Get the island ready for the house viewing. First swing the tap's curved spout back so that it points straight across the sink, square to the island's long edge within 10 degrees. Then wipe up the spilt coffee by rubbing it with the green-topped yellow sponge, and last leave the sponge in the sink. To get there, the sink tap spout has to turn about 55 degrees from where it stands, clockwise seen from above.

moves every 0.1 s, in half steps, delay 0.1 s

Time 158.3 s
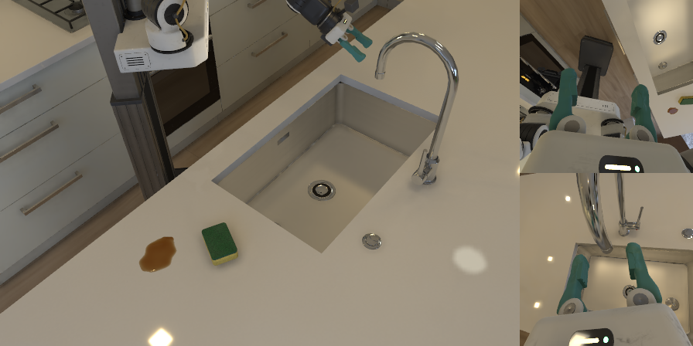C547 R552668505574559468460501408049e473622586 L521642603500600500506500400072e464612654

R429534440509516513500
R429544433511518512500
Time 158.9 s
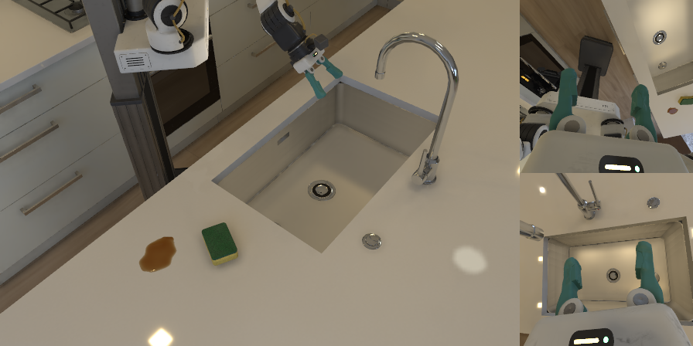C547 R528682483558573463443504418072e477623576 L521642603500600500506500400072e464612654

R427544434511518512500e525518448
R426546432510518515500
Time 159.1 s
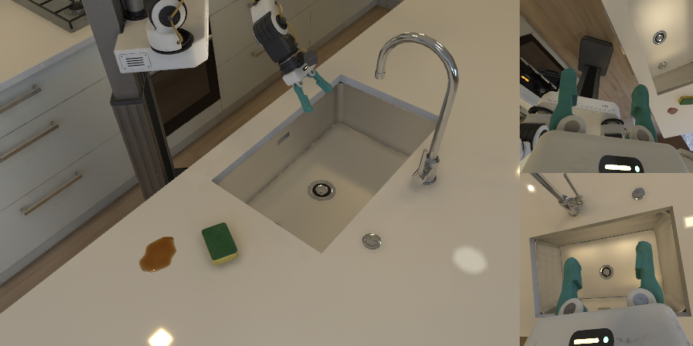C547 R522686478554575462439504421072e478623573 L521642603500600500506500400072e464612654

R427544434510518515500
R427544434509518513500
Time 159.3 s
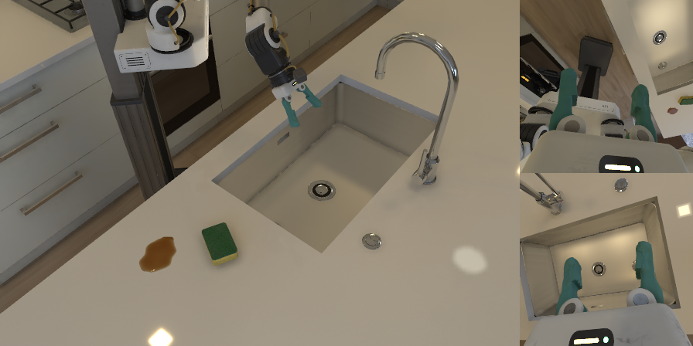C547 R515691471547580462433504426072e481625567 L521642603500600500506500400072e464612654

R427542434509518513500
R428542435511518512500 L497498502
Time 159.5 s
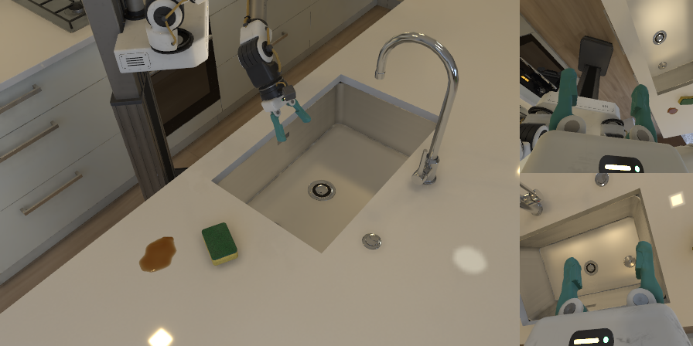C547 R505697462539584463427503432072e483629556 L521642603500600500506500400072e464612654

R428542435511518512500
R427544434509518513500
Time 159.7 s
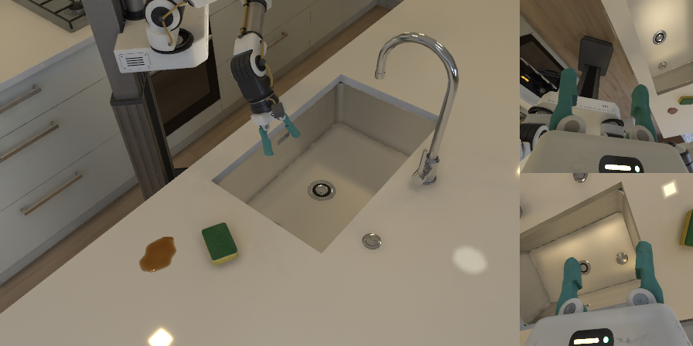C547 R497702454533587464423503437072e484633548 L521642603500600500506500400072e464612654

R428544435509518513500
R429544437508518511500
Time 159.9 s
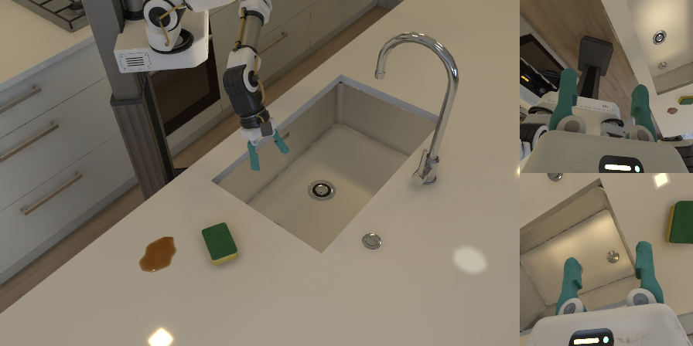C547 R490708447526590466419502442072e483637540 L521642602500600500506500400072e464612654

R431546439508516511500
R431550439508516511500
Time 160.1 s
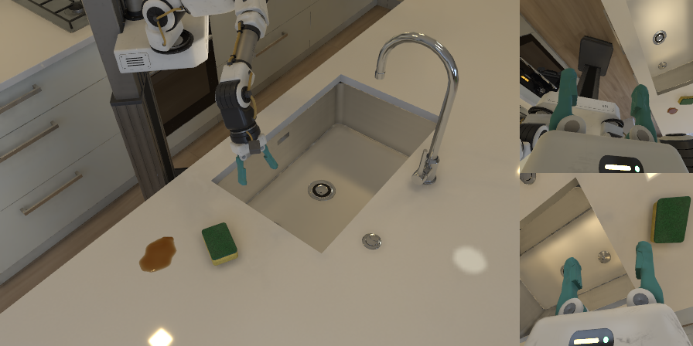C547 R484711442522592467416500446072e483639536 L521642602500600500506500400072e464612654

R432552438508516511500
R434556441508516511500
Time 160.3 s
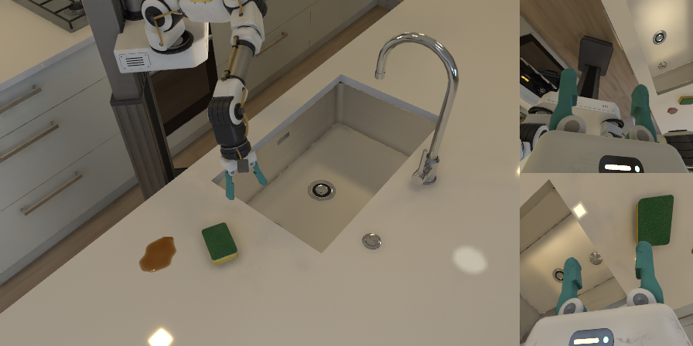C547 R477717435516594469413499451072e480645528 L521642603500600500506500400072e464612654

R438558443507514510500
R445554448504512509500
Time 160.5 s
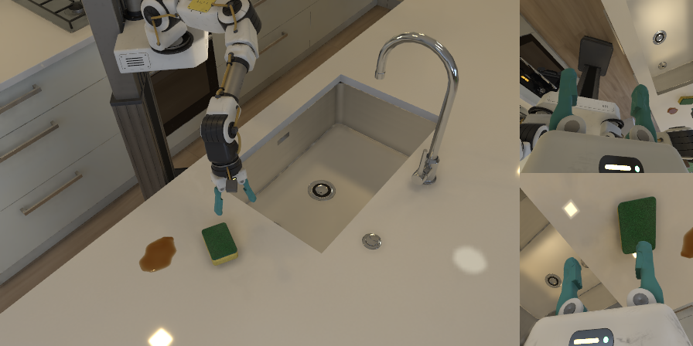C547 R470724429510595472410497456072e477651520 L521642602500600500506500400072e464612654

R453546457503510508500
R464536469503508505500
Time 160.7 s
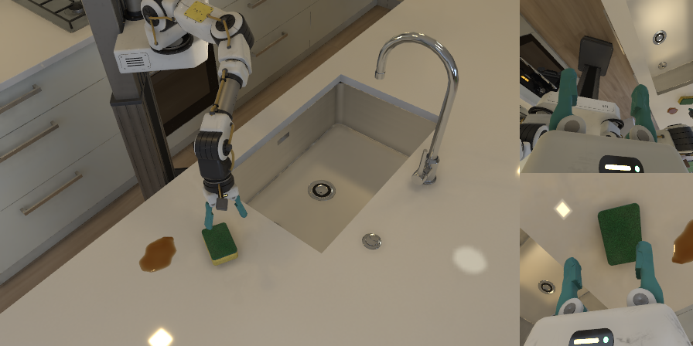C547 R463731423505596474408494461072e470659511 L521642602500600500506500400072e464612654

R476524480502506503500
R489510491
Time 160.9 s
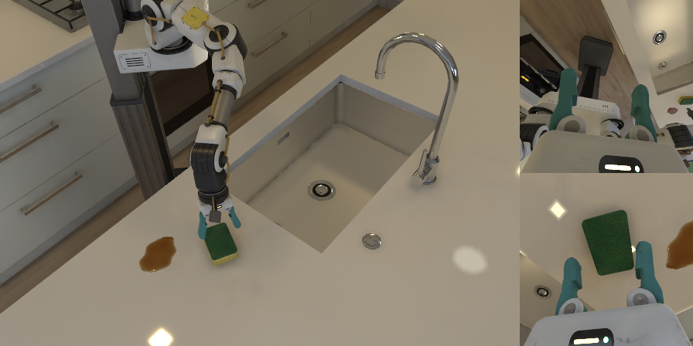C547 R460734420503597476407493463072e466662508 L521642602500600500506500400072e464612654

hold
hold
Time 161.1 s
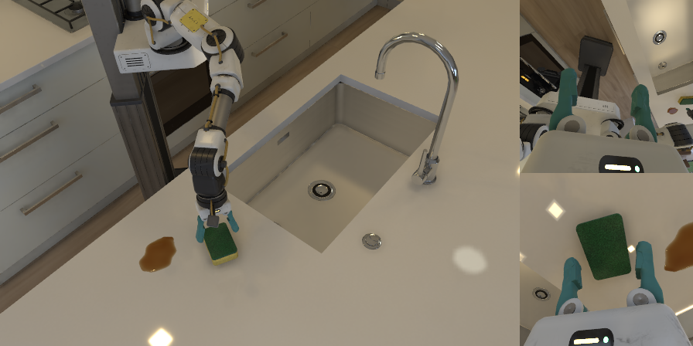C547 R460735420503597475407493463072e466663508 L521642602500600500506500400072e464612654

hold
hold
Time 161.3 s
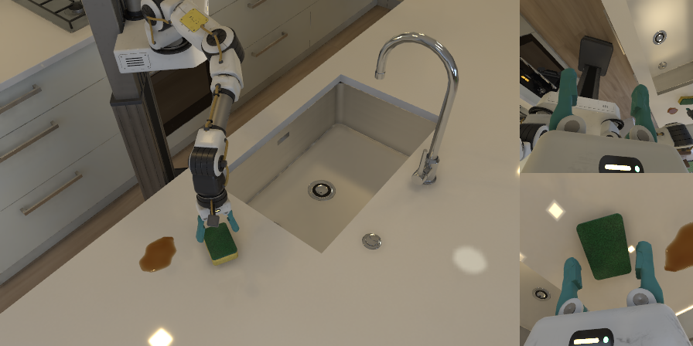C547 R460735420503597475407493463072e466663508 L521642603500600500506500400072e465612654

R497510502
R497522502
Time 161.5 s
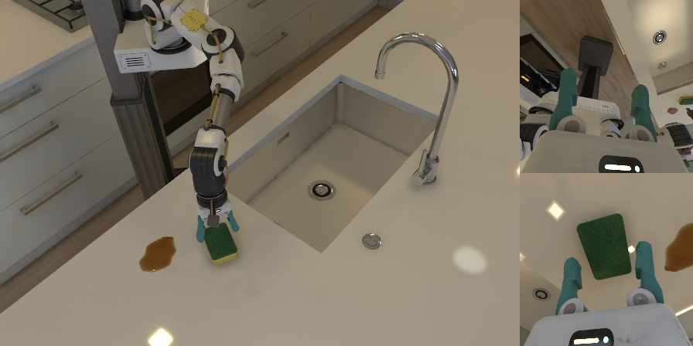C547 R460735420503597475407493463072e466663508 L521642603500600500506500400072e465612654

R497532502
R497534502
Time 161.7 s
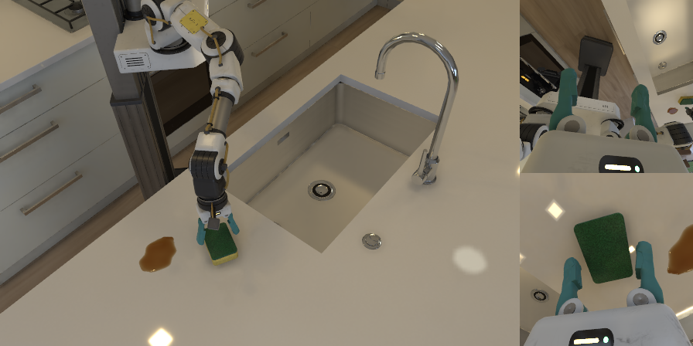C547 R460739420503597475407493463072e465665508 L521642603500600500506500400072e465612654

R497530502
R498522504
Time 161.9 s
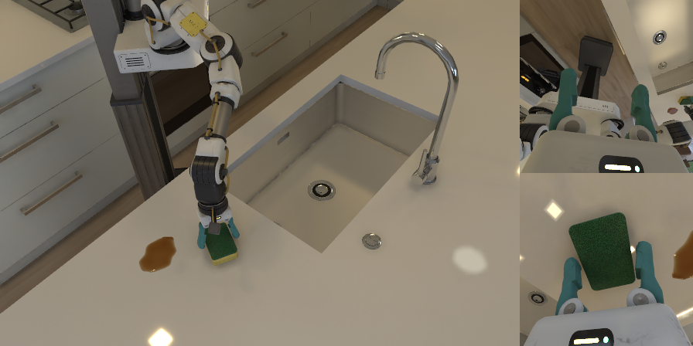C547 R460742420502597475407493463072e465666507 L521642602500600500506500400072e465612654

R498510504
hold
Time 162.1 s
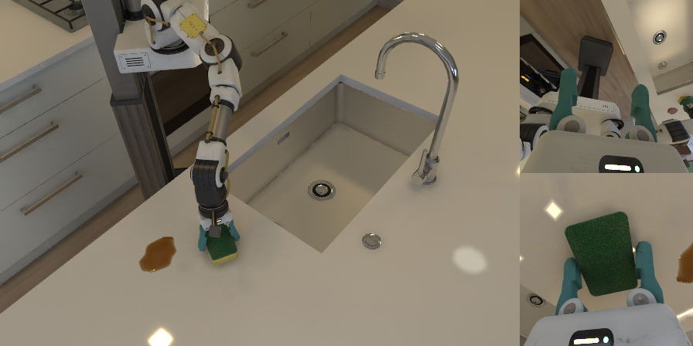C547 R460744420503597475407493463072e464668507 L521642602500600500506500400072e464612654

hold
R498498501500500500474
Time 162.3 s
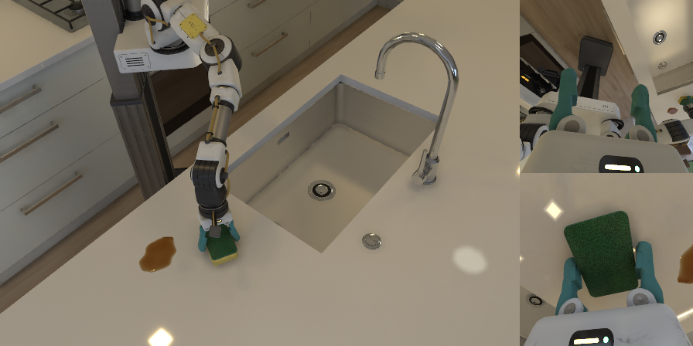C547 R460744420503597475407493463072e464668507 L521642603500600500506500400072e464612654

hold
hold
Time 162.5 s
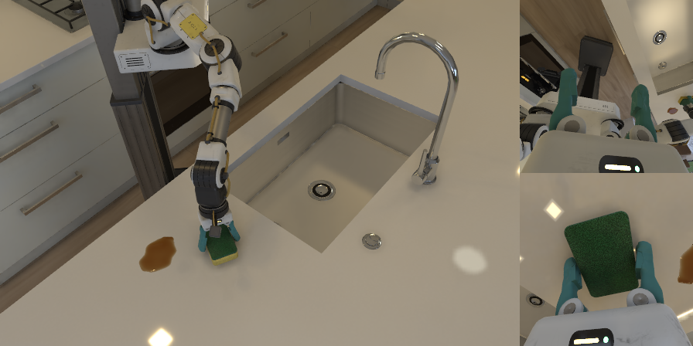C547 R460745420502597475407493463072e464668507 L521642603500600500506500400072e465612654

hold
hold
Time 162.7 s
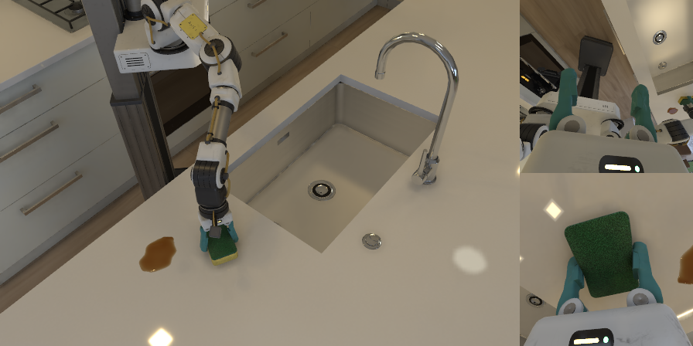C547 R460745420502597475407493463053e464668507 L521642603500600500506500400072e465612654

R497498502500500500497
hold
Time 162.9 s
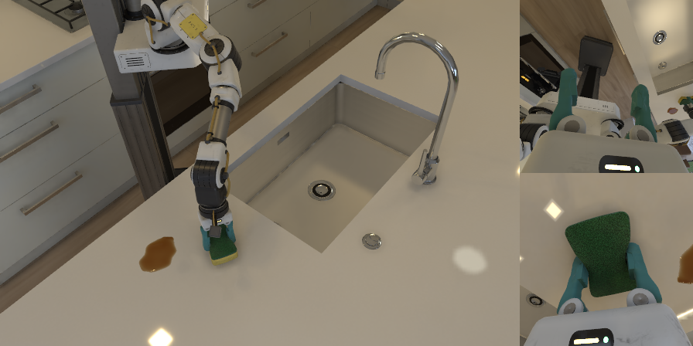C547 R460744420502597475407493463047e464668507 L521642603500600500506500400072e465612654

hold
hold
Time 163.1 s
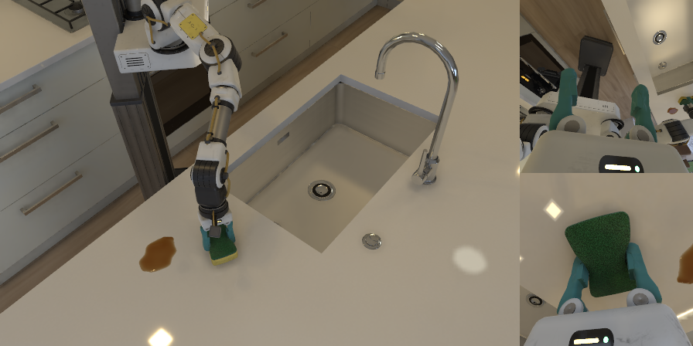C547 R460744420502597475407493463047e464668507 L521642603500600500506500400072e465612654

hold
R497482502
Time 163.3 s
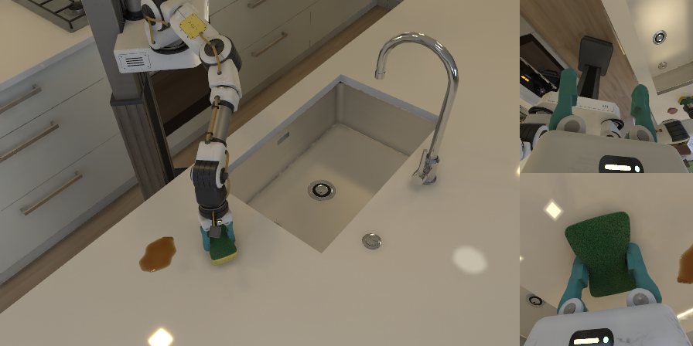C547 R460744420502597475407493463047e464668507 L521642603500600500506500400072e465612654

R491466501
R477462502
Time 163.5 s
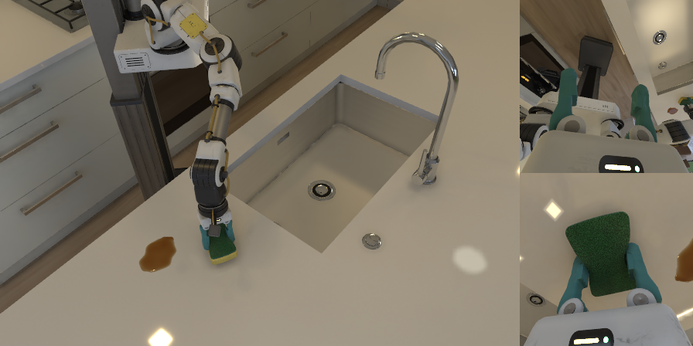C547 R459742420502597475407493463046e464668507 L521642602500600500506500400072e465612654

R458470500
R436486498
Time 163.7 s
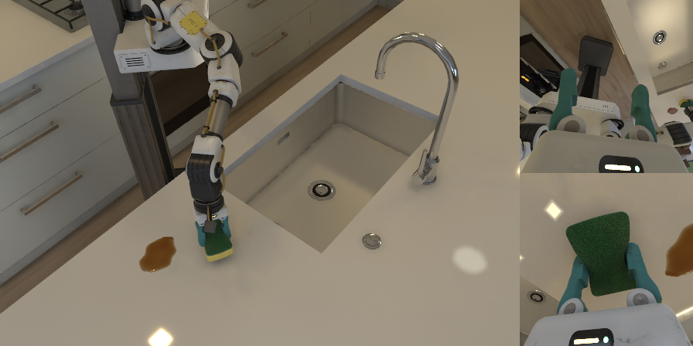C547 R455738420502597475407493463046e464664507 L521642603500600500506500400072e464612654

R419498495
R417506497
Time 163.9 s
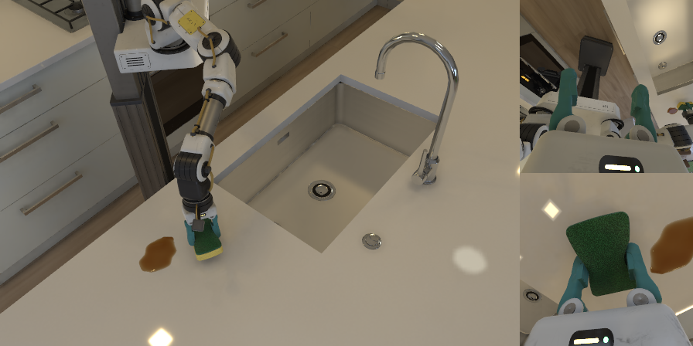C547 R449738419502597475407493463046e463664506 L521642603500600500506500400072e464612654

R423506498
R438504499
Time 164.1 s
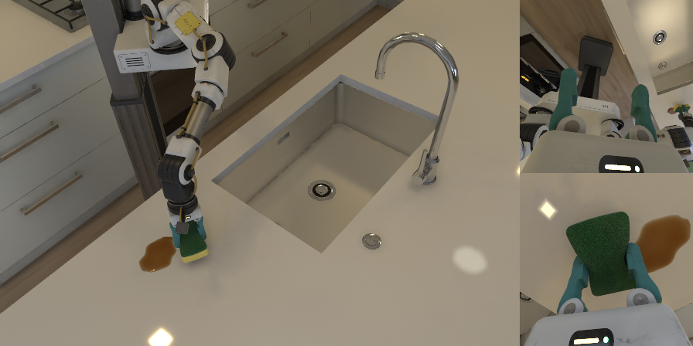C547 R439739419503597475407493463046e459663503 L521642602500600500506500400072e465612654

R458500500
R480498502
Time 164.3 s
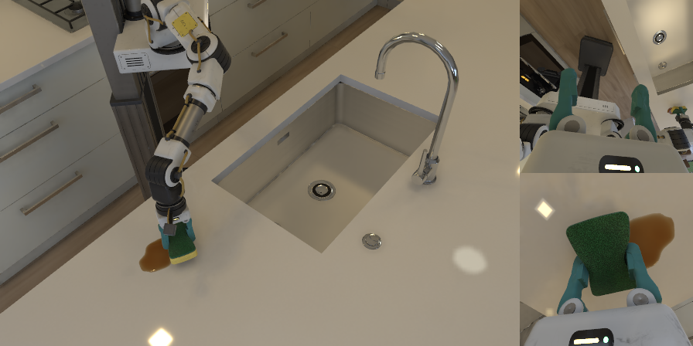C547 R435739418503597475407493463046e458663502 L521642602500600500506500400072e465612654

R492498503
hold
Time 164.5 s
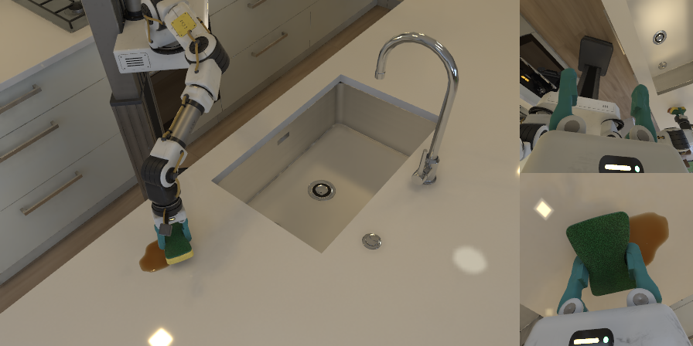C547 R434739419503597475407493463046e457663502 L521642603500600500506500400072e465612654

hold
R497514502
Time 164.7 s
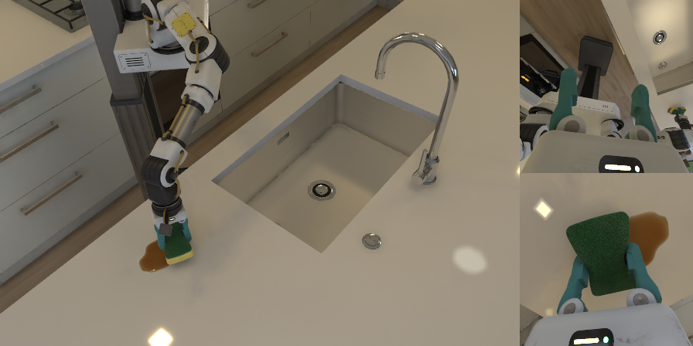C547 R434740419502597475407493463046e457663502 L521642603500600500506500400072e465612654

R496530501
R491528497
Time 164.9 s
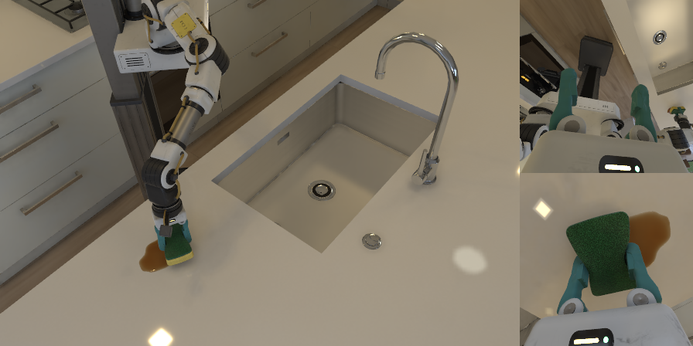C547 R433743418502597475407493463046e456665501 L521642603500600500506500400072e465612654

R479518495
R460506489
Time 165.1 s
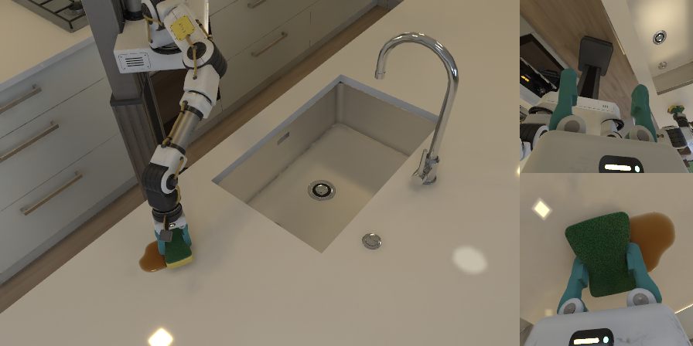C547 R432745418502597475407493463047e455666501 L521642603500600500506500400072e465612654

R445502480
R431502475
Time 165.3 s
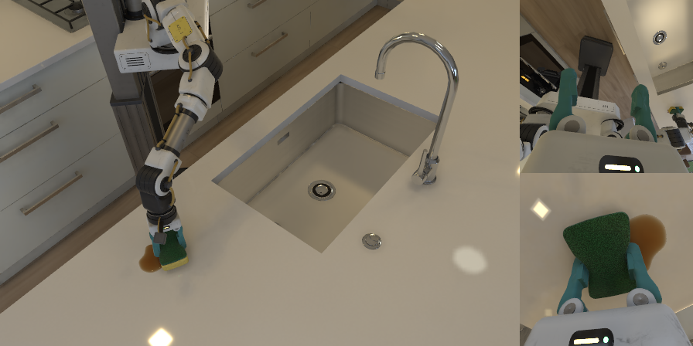C547 R427745416502597475407493463047e449668498 L521642603500600500506500400072e465612654

R427502473
R430500476
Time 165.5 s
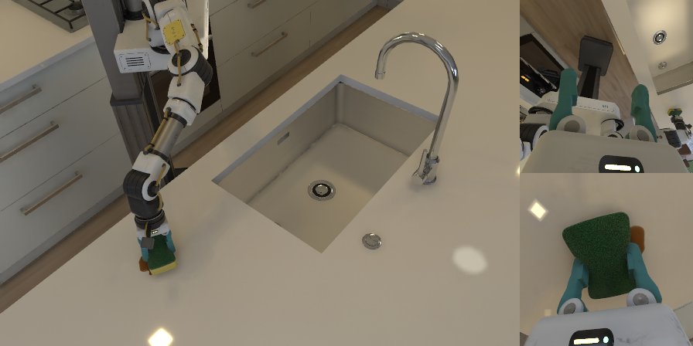C547 R421745413503597475407493463047e446669497 L521642603500600500506500400072e465612654

R437500483
R456500499
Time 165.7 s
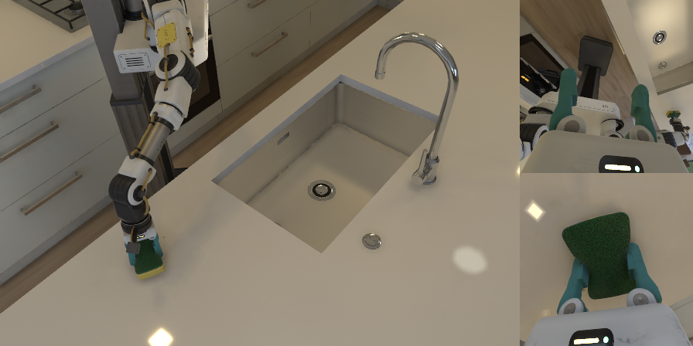C547 R414745411503597476407493463047e438671495 L521642602500600500506500400072e465612654

R474500515
R503500525
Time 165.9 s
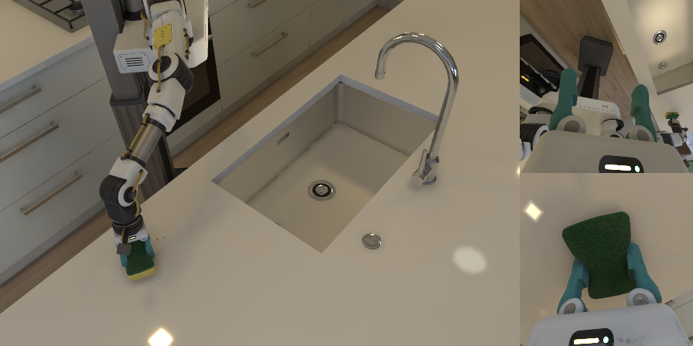C547 R411745411503597475407493463047e434671495 L521642603500600500506500400072e465612654

R525500529
R549500532
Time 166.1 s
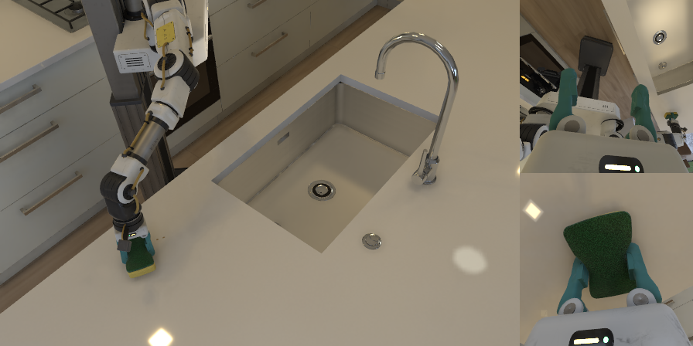C547 R411745414503597475407493463047e438670495 L521642603500600500506500400072e465612654

R564500533
R572500533
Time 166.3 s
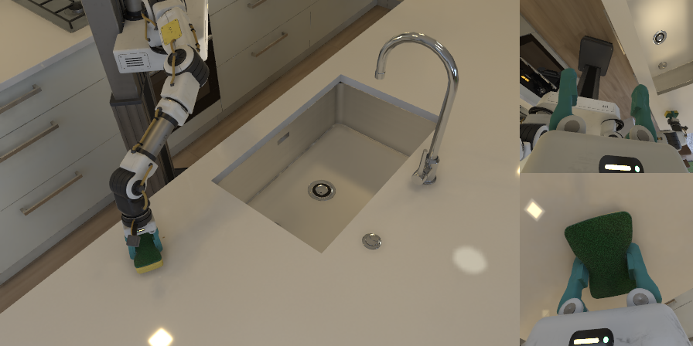C547 R417745417502597475407493463047e444668497 L521642603500600500506500400072e465612654

R571498531
R564486529
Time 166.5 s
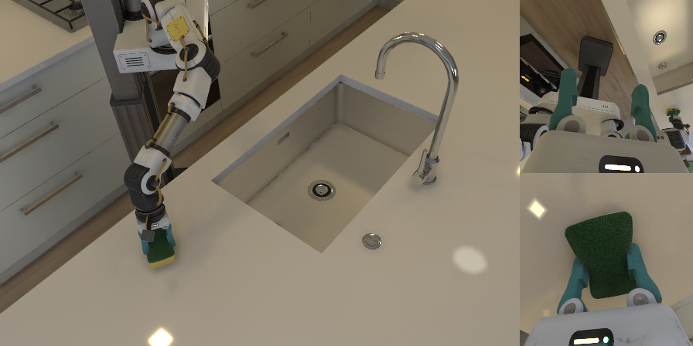C547 R426745420502597475407492463047e454666501 L521642603500600500506500400072e465612654

R553474524
R536464517
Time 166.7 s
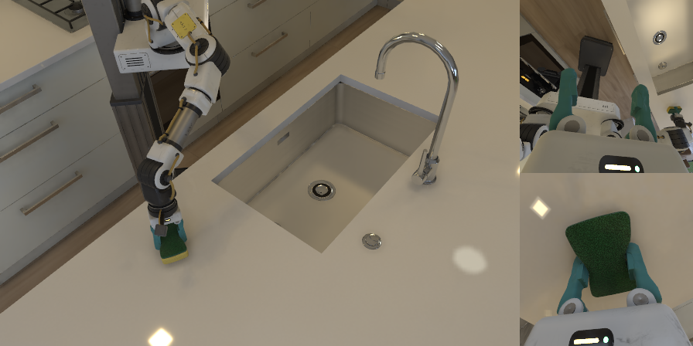C547 R431744422502597475407493463047e457665502 L521642603500600500506500400072e465612654

R521462512
R507474507
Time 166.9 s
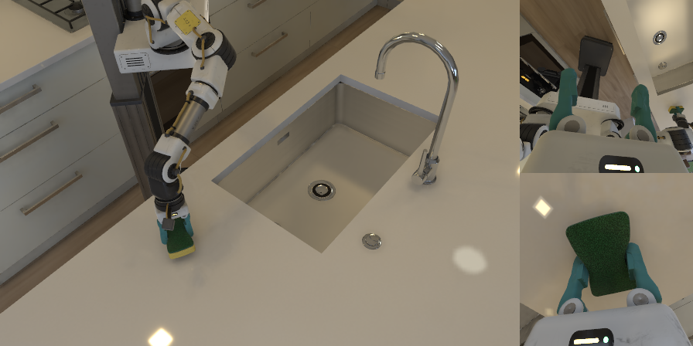C547 R435739424502597475407493463046e462661505 L521642603500600500506500400072e465612654

hold
R498498501
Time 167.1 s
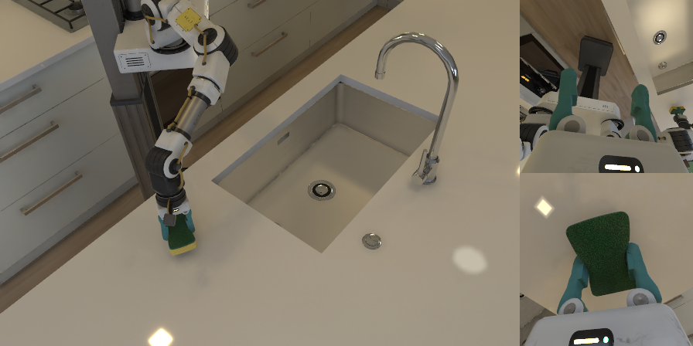C547 R435738424502597475407493463046e462660505 L521642603500600500506500400072e465612654

hold
R501496504
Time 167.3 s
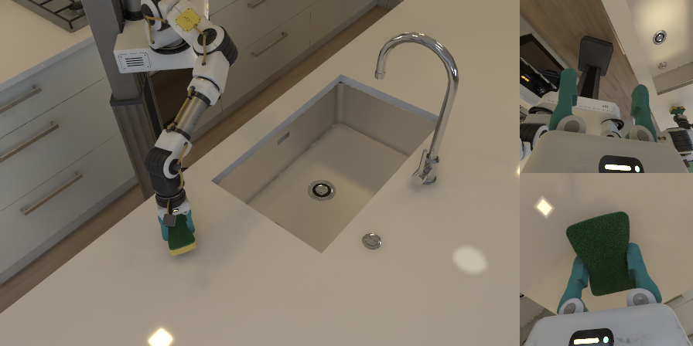C547 R435738424502597475407493463046e462660505 L521642602500600500506500400072e465612654

R512490514500498500500
R529484524499494498500
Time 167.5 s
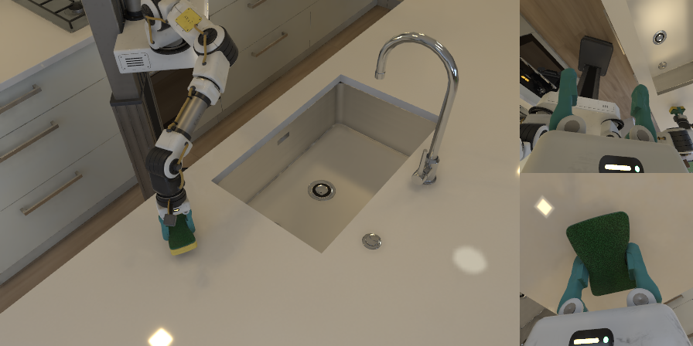C547 R437738425503597475408493462046e463659506 L521642602500600500506500400072e465612654

R549478539499488498500
R561474550500484500500e550482548
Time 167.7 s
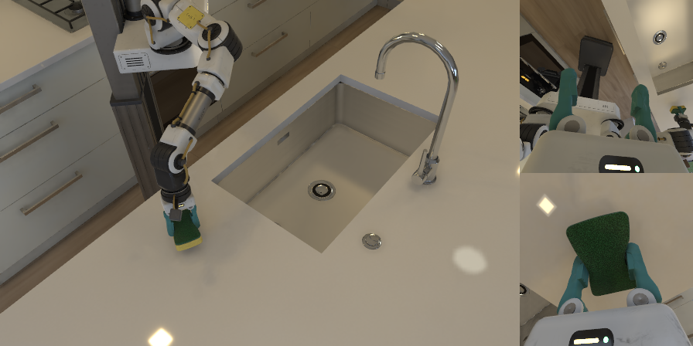C547 R440736427504597475409493460046e465658507 L521642602500600500506500400072e465612654

R573478559501480502500e553478558
R581486563500478500500e548478559
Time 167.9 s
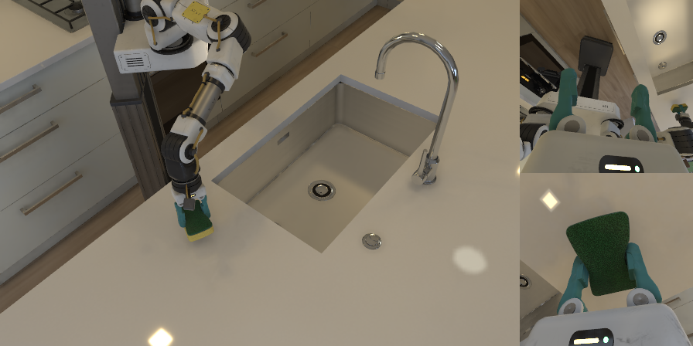C547 R447734432505597475411493454046e470656512 L521642603500600500506500400072e465612654

R583494564500476500500
R584498565500476500500
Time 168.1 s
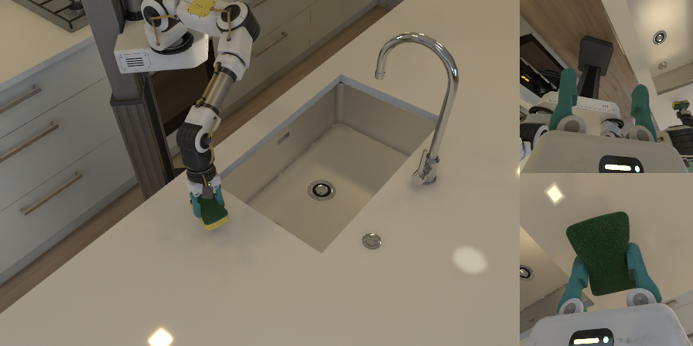C547 R456733439507597475415493447046e476653519 L521642603500600500506500400072e465613654

R583500567502476499500
R583500567502474499500
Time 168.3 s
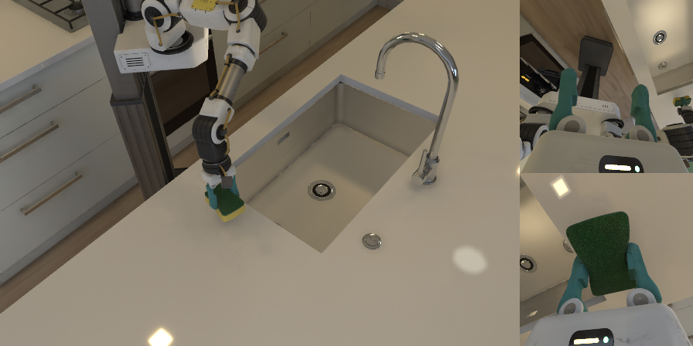C547 R466733446509597476421492440046e480651526 L521642603500600500506500400072e465612654

R582500565501474502500
R584500565501476502500
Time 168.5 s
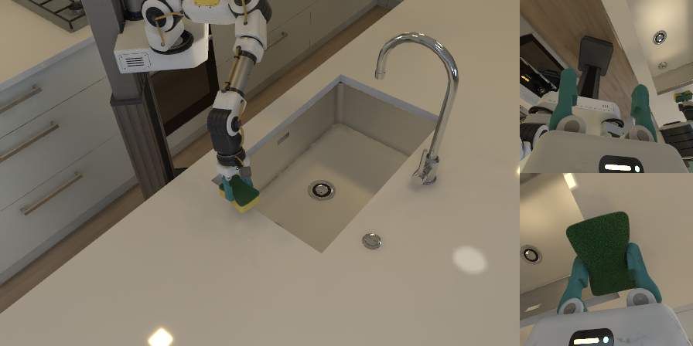C547 R475733452512597477427493432046e483649532 L521642603500600500506500400072e465612654

R584500565502476499500
R583498567502474499500
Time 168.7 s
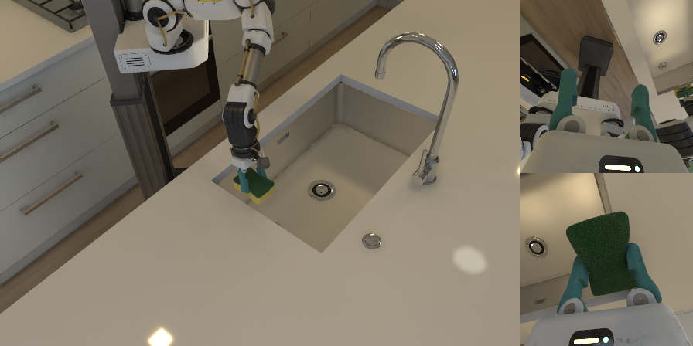C547 R486733461513597479435493425046e487647542 L521642603500600500506500400072e464612654

R583498567500474500500
R583500567500476500500
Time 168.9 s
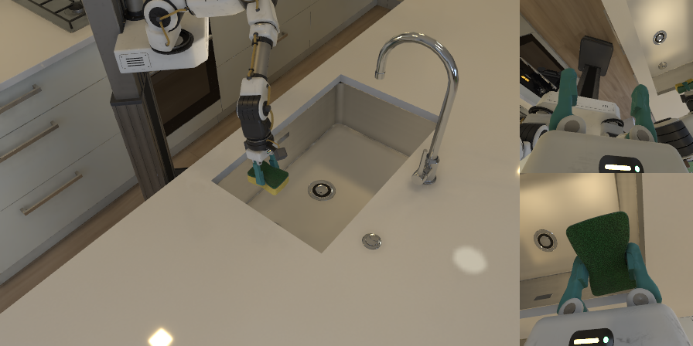C547 R493733466515597480440493420046e487647545 L521642603500600500506500400072e464612654

R582506565502476499500
R579516562501476497500
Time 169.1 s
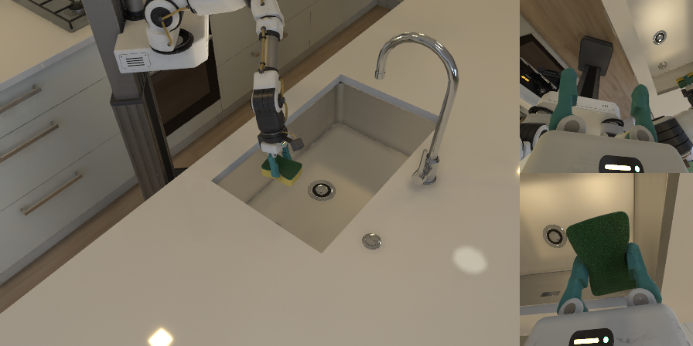C547 R502734473516597481448492415046e489646551 L521642603500600500506500400072e464612654

R569540554499480498500
R555564544500484500500
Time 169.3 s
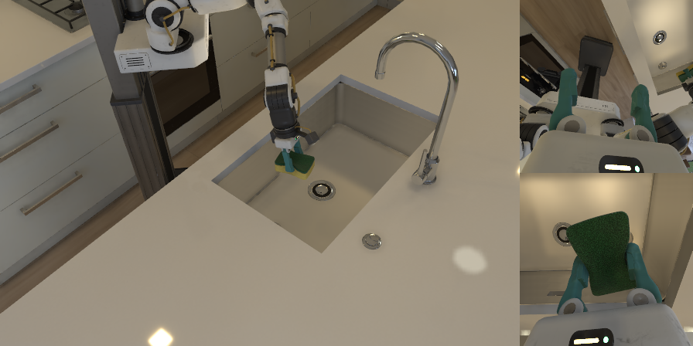C547 R511736479519597483455493411046e489647555 L521642603500600500506500400072e464612654

R534584528500490500500
R515594514500494500500
